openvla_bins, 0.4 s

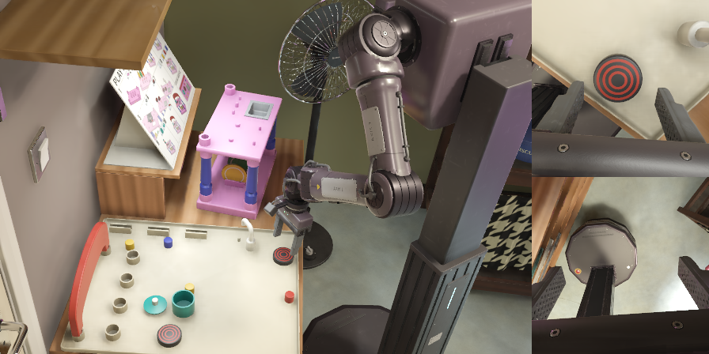R 350 -404 1761, -7 77 63, 85 -29 44, 110. L 53 172 1650, -17 80 57, -55 -56 62, 69. Base. Camera 1995, 7 -77 -63

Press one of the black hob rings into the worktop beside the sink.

128 128 128 128 128 128 255 123 147 140 128 128 128 160 128 128 128
